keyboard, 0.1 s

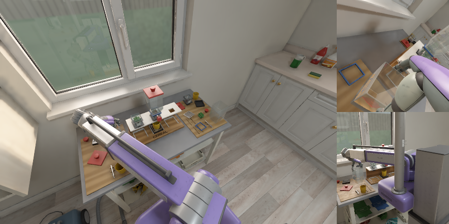R -376 702 553, 0 100 0, 71 0 70, 91, tips 15 -5 122, 23 100 120, 6 101 123, -9 32 78, -18 32 70. Base. Camera 874, 0 71 71, 100 0 0

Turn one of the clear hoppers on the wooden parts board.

> x8 thumb 0 2 0 middle 0 -2 0
